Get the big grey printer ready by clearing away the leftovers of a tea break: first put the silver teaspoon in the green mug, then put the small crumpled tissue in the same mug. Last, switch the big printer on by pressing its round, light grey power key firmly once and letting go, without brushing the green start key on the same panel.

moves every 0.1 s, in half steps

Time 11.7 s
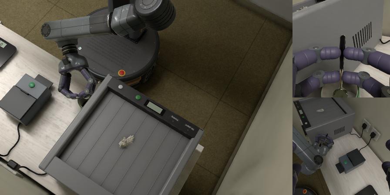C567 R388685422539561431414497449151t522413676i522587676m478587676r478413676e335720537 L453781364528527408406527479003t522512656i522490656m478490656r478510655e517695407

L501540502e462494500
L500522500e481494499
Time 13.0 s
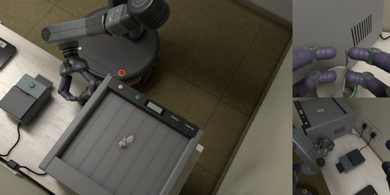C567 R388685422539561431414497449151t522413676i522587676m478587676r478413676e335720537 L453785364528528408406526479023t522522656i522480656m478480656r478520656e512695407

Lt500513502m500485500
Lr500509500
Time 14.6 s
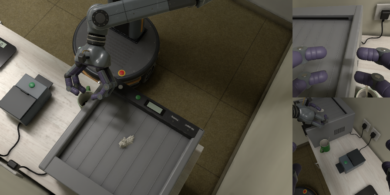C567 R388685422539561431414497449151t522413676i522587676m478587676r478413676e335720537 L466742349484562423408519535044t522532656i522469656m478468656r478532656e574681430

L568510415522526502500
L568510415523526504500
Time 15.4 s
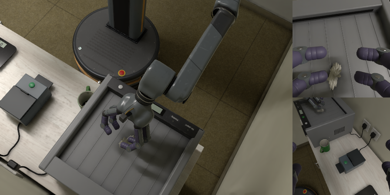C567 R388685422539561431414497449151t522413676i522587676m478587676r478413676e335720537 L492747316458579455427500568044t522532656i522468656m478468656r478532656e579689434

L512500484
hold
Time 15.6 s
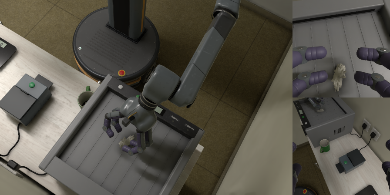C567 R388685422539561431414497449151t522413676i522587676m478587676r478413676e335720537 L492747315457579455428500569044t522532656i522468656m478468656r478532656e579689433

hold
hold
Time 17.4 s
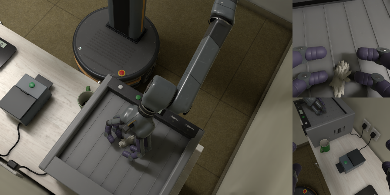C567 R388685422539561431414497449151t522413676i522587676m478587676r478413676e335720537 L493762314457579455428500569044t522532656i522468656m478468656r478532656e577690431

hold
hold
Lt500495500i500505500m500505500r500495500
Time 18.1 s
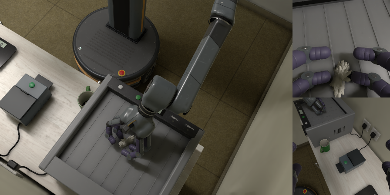C567 R388685422539561431414497449151t522413676i522587676m478587676r478413676e335720537 L493762314458579456428500569032t522526656i522475656m478474656r478526656e577691431

Lt500497500i500505500m500504501r500496501
Lt500497500i500505500m500505500r500495500
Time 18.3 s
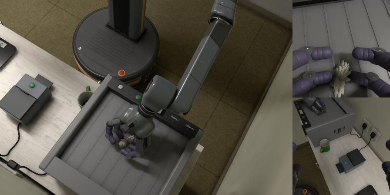C567 R388685422539561431414497449151t522413676i522587676m478587676r478413676e335720537 L493762314458579456428500569027t522525656i522478656m478476656r478523656e577690431

Lt500496500i500505500m500505500r500495500
Lt500496500i500505500m500505500r500495500
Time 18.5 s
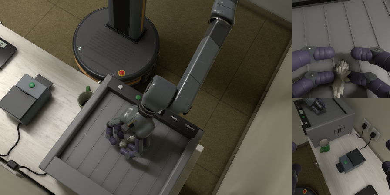C567 R388685422539561431414497449151t522413676i522587676m478587676r478413676e335720537 L493762314458579456428500569022t522522656i522481656m478480656r478520656e577691431

Lt500496500i500505500m500505500r500495500
Lt500496500i500505500m500505500r500495500
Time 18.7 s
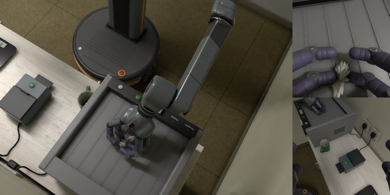C567 R388685422539561431414497449151t522413676i522587676m478587676r478413676e335720537 L493762314458579456428500569016t522520656i522484656m478482656r478517655e577691431

Lt500496500i500505500m500505500r500495500
Lt500496500i500505500m500505500r500495500
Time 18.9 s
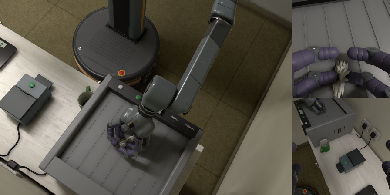C567 R388685422539561431414497449151t522413676i522587676m478587676r478413676e335720537 L493762314458579456428500569010t522517656i522487656m478485656r478515656e577691431

Lt500496500i500505500m500505500r500495500
Lt500496500i500505500m500505500r500495500
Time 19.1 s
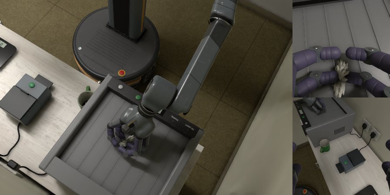C567 R388685422539561431414497449151t522413676i522587676m478587676r478413676e335720537 L493762314458579456428500569005t522515656i522490656m478486656r478513656e577691431

Lt500496500i500505500m500505500r500495500
Lt500496500i500505500m500505500r500495500
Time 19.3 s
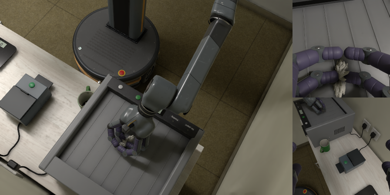C567 R388685422539561431414497449151t522413676i522587676m478587676r478413676e335720537 L493762314458579456428500569000t522512656i522493656m478488657r478512656e577690431

Lt500495500i500505500m500506500r500494500
L500496500t500495499i500505499m500501499r500499499
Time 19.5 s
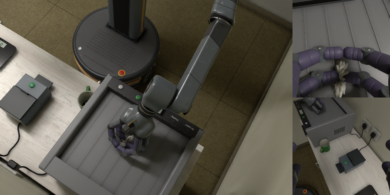C567 R388685422539561431414497449151t522413676i522587676m478587676r478413676e335720537 L493762314458579456428500569000t522510657i522494657m478488657r478511657e577690431

L501480502t500495499i500504499
L495454507t500494499
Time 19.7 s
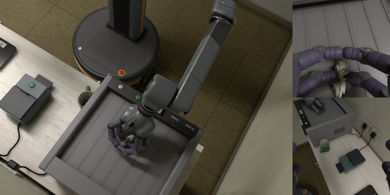C567 R388685422539561431414497449151t522413676i522587676m478587676r478413676e335720537 L493759314458579456428500569000t522509657i522494658m478487657r478512657e577690432

L489430517
L484426525t500494498
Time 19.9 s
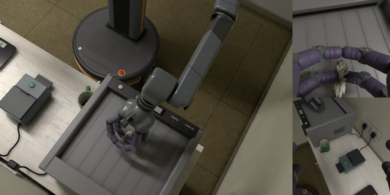C567 R388685422539561431414497449151t522413676i522587676m478587676r478413676e335720537 L491751317457579455428500569000t522508658i522493658m478487657r478512657e578690433

L481438531t500498498i500504497r500498499
L486460524t500495495i500510494m500508496r500493496
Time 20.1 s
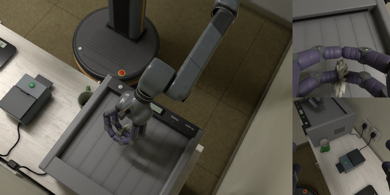C567 R388685422539561431414497449151t522413676i522587676m478587676r478413676e335720537 L489744320458579455428500569000t522508658i522493658m478487657r478512657e580690434

L493482508t500490492i500517488m500515491r500485491
L498498501t500485489i500524483m500521486r500479486
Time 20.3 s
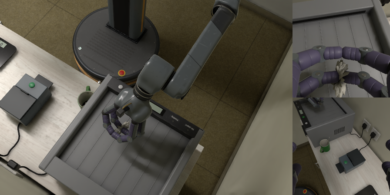C567 R388685422539561431414497449151t522413676i522587676m478587676r478413676e335720537 L489743320458579455428500569000t522508657i522494657m478489655r478510655e580689435

Lt500484489i500524482m500521486r500480487
hold
hold
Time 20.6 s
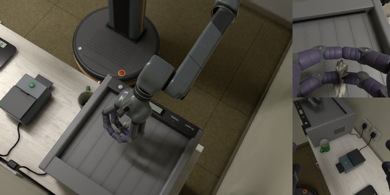C567 R388685422539561431414497449151t522413676i522587676m478587676r478413676e335720537 L489743320458579456428500569000t522507656i522495657m478490655r478509654e580689435

Lt500485489
L500498500
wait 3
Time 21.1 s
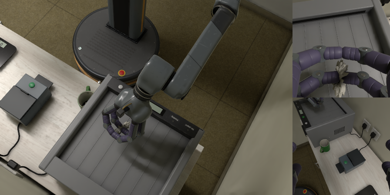C567 R388685422539561431414497449151t522413676i522587676m478587676r478413676e335720537 L489743320458579456428500569000t522507656i522495657m478490655r478509654e580689435

L487496518495492498500
L474494535492484498500
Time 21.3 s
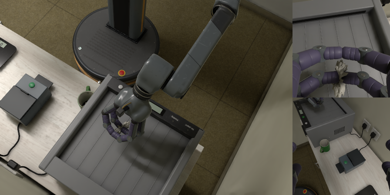C567 R388685422539561431414497449151t522413676i522587676m478587676r478413676e335720537 L488743322459578454426501567000t522507656i522495657m478490655r478509654e581690435

L462492548488476495500
L455490556485472494500
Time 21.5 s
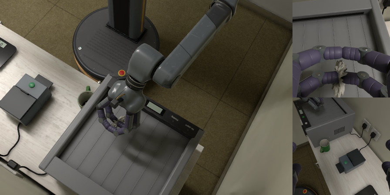C567 R388685422539561431414497449151t522413676i522587676m478587676r478413676e335720537 L484743326465577447421505561000t522507656i522495657m478490655r478509654e582690437

L452490558484470495500
L451492556484468495500
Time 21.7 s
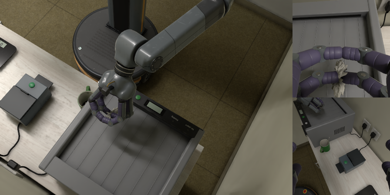C567 R388685422539561431414497449151t522413676i522587676m478587676r478413676e335720537 L479741333472574438414510551000t522507656i522495657m478490655r478509654e582690437

L453494555485468493500e471472472
L455494554485468493500e459462463
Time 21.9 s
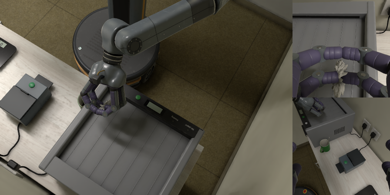C567 R388685422539561431414497449151t522413676i522587676m478587676r478413676e335720537 L474741339482570431409515539000t522507656i522495657m478490655r478509654e579687434

L454498553484468495500e447458456
L455506554485468494500
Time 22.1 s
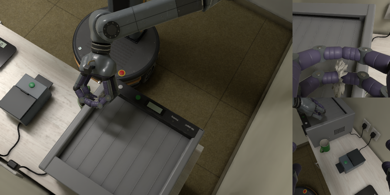C567 R388685422539561431414497449151t522413676i522587676m478587676r478413676e335720537 L469740344491566425406519527000t522507656i522495657m478490655r478509654e574683430

L456514553485468493500
L455522552485468493500
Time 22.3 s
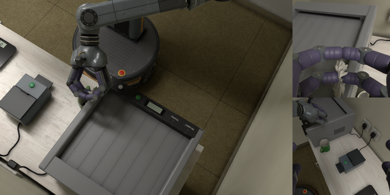C567 R388685422539561431414497449151t522413676i522587676m478587676r478413676e335720537 L465741350502561421404522515000t522507656i522495657m478490655r478509654e565678424

L456534549485468494500
L458546548485470494500
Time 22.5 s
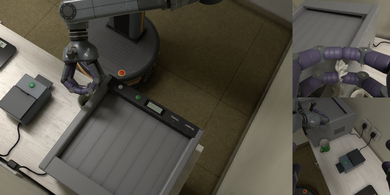C567 R388685422539561431414497449151t522413676i522587676m478587676r478413676e335720537 L461744355513556418403525502000t522507656i522495657m478490655r478509654e553675417

R500500500 L462566543485470494500e369502453
L467582536485472494500e367518461
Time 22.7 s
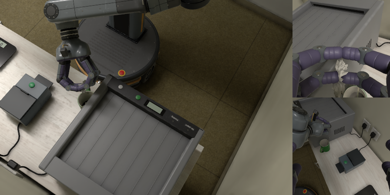C567 R388685422539561431414497449151t522413676i522587676m478587676r478413676e335720537 L457751360523551417404527489000t522507656i522495657m478490655r478509654e539675412

L478594526488478495500
L487598514492484498500
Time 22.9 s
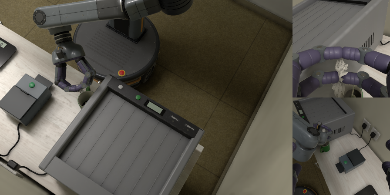C567 R388685422539561431414497449151t522413676i522587676m478587676r478413676e335720537 L454761363532546417406528479000t522507656i522495657m478490655r478509654e526679409

L495584507495490498500
L499564503497494499500
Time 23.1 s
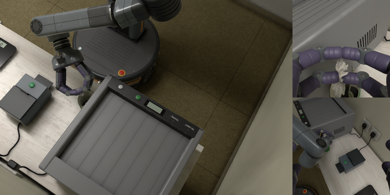C567 R388685422539561431414497449151t522413676i522587676m478587676r478413676e335720537 L453770364536544418407528474000t522507656i522495657m478490655r478509654e519685408

L502534499
hold
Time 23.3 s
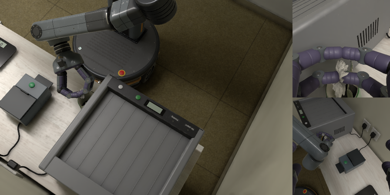C567 R388685422539561431414497449151t522413676i522587676m478587676r478413676e335720537 L454775364537543418408528473000t522507656i522495657m478490655r478509654e517687407

L501500502
hold
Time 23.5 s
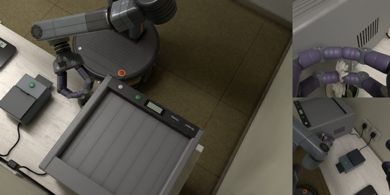C567 R388685422539561431414497449151t522413676i522587676m478587676r478413676e335720537 L454775364537543418408528473000t522507656i522495657m478490655r478509654e517687407

hold
hold
hold
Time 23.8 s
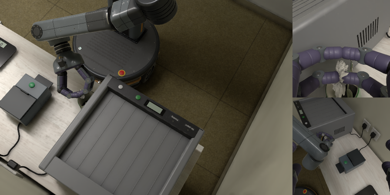C567 R388685422539561431414497449151t522413676i522587676m478587676r478413676e335720537 L454775364537544418408528473000t522507656i522495657m478490655r478509654e517687407

L502498499
hold
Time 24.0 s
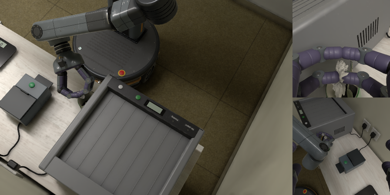C567 R388685422539561431414497449151t522413676i522587676m478587676r478413676e335720537 L454775364537544418408528473000t522507656i522495657m478490655r478509654e517687407

L500500500
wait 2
L504512500
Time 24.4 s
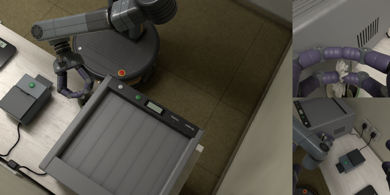C567 R388685422539561431414497449151t522413676i522587676m478587676r478413676e335720537 L454775364537544418408528473000t522507656i522495657m478490655r478509654e517687407

L507524501
L507534501
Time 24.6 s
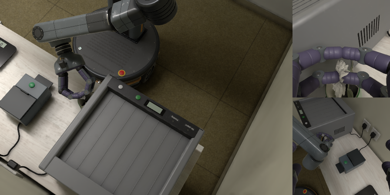C567 R388685422539561431414497449151t522413676i522587676m478587676r478413676e335720537 L454778364537544418408528473000t522507656i522495657m478490655r478509654e517688407

L506540499
L504536500
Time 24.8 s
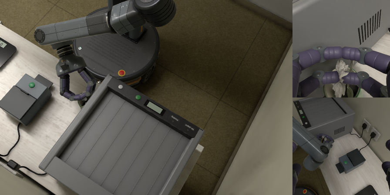C567 R388685422539561431414497449151t522413676i522587676m478587676r478413676e335720537 L455782363537544418408528473000t522507656i522495657m478490655r478509654e516691407

L501526502
L498512501
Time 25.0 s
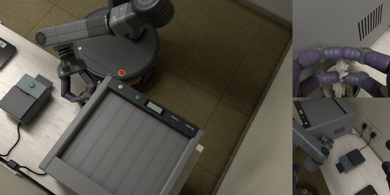C567 R388685422539561431414497449151t522413676i522587676m478587676r478413676e335720537 L455785364537544418408528473000t522507656i522495657m478490655r478509654e515692407

hold
hold
Li500523483m500519487
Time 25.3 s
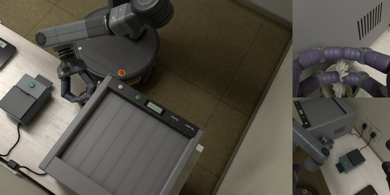C567 R388685422539561431414497449151t522413676i522587676m478587676r478413676e335720537 L455786364537544418408528473000t522507656i522495657m478490655r478509654e515692407

Lt500494493i500513489m500511492r500490493
Lt500510498i500492497m500494498r500507499
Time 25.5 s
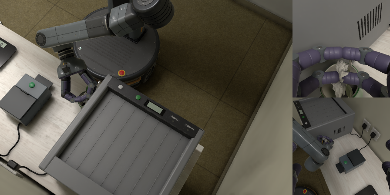C567 R388685422539561431414497449151t522413676i522587676m478587676r478413676e335720537 L455786364537544418408528473000t522508655i522495656m478489655r478509654e515692407

Lt500520500i500481499m500482501r500519502
Li500480501m500481501r500521502
